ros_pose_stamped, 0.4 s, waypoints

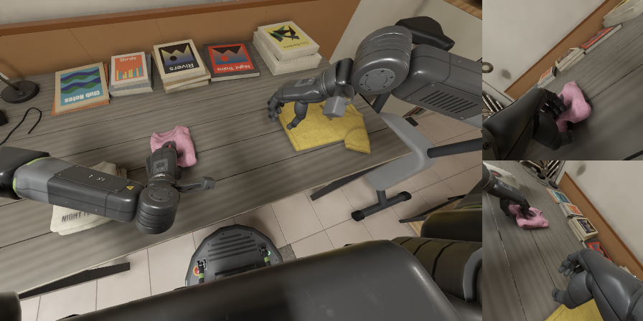R 439 -201 901, 0 0 -100, 74 67 0, 34, tips 15 23 125, 21 71 126, 4 71 125, -13 71 121, -27 74 110. L 425 121 774, 34 4 -94, -93 -12 -34, 40, tips 15 -19 124, 21 -75 125, 4 -75 125, -13 -75 121, -27 -76 110. Base. Head -12 52. Camera 174 -17 1242, 44 -13 -89, -20 -98 4
right_pose: {position: {x: 0.4393, y: -0.2007, z: 0.9012}, orientation: {x: -0.404, y: -0.915, z: -0.001, w: 0.001}}
right_gripper: {position: 0.0335}
right_thumb: {thumb_x: 0.0153, thumb_y: 0.0227, thumb_z: 0.1246}
right_index: {index_x: 0.0209, index_y: 0.0713, index_z: 0.1255}
right_middle: {middle_x: 0.0043, middle_y: 0.0712, middle_z: 0.1250}
right_ring: {ring_x: -0.0127, ring_y: 0.0712, ring_z: 0.1213}
right_little: {little_x: -0.0275, little_y: 0.0738, little_z: 0.1096}
left_pose: {position: {x: 0.4251, y: 0.1208, z: 0.7739}, orientation: {x: -0.740, y: 0.650, z: -0.115, w: 0.131}}
left_gripper: {position: 0.0403}
left_thumb: {thumb_x: 0.0152, thumb_y: -0.0193, thumb_z: 0.1242}
left_index: {index_x: 0.0211, index_y: -0.0746, index_z: 0.1254}
left_middle: {middle_x: 0.0039, middle_y: -0.0746, middle_z: 0.1249}
left_ring: {ring_x: -0.0128, ring_y: -0.0750, ring_z: 0.1212}
left_little: {little_x: -0.0275, little_y: -0.0764, little_z: 0.1095}
base: {forward: 0.0000, left: 0.0000, turn_left: 0.000}
head: {pan: -0.208, tilt: 0.914}

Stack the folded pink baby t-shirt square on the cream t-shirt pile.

right_pose: {position: {x: 0.4393, y: -0.2008, z: 0.9010}, orientation: {x: -0.404, y: -0.915, z: -0.001, w: 0.001}}
right_thumb: {thumb_x: 0.0152, thumb_y: 0.0228, thumb_z: 0.1246}
right_index: {index_x: 0.0209, index_y: 0.0718, index_z: 0.1257}
right_middle: {middle_x: 0.0041, middle_y: 0.0719, middle_z: 0.1254}
right_ring: {ring_x: -0.0124, ring_y: 0.0709, ring_z: 0.1212}
right_little: {little_x: -0.0274, little_y: 0.0738, little_z: 0.1097}
left_pose: {position: {x: 0.4064, y: 0.1202, z: 0.7914}, orientation: {x: -0.740, y: 0.661, z: -0.086, w: 0.095}}
left_gripper: {position: 0.0402}
left_thumb: {thumb_x: 0.0151, thumb_y: -0.0195, thumb_z: 0.1242}
left_index: {index_x: 0.0212, index_y: -0.0746, index_z: 0.1254}
left_middle: {middle_x: 0.0040, middle_y: -0.0746, middle_z: 0.1248}
left_ring: {ring_x: -0.0128, ring_y: -0.0751, ring_z: 0.1212}
left_little: {little_x: -0.0271, little_y: -0.0764, little_z: 0.1095}
base: {forward: 0.0002, left: 0.0001, turn_left: 0.000}
